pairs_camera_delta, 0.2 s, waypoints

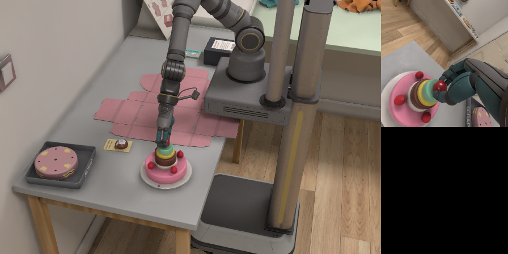R -76 43 1526, -1 78 62, -32 59 -74, 20, tips 13 23 104, 18 56 105, 3 57 104. Base. Camera 1120, 1 -78 -62

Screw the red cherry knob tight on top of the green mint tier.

position x=+0 y=+2 z=+1 rotation rx=+0.1 ry=+18.6 rz=+14.5 grip=-15 thumb thumb_x=+2 thumb_y=+17 thumb_z=-5 index index_x=-1 index_y=-10 index_z=-3 middle middle_x=+0 middle_y=-5 middle_z=-2 | base forward=+0 left=+0 turn_left=+0.0
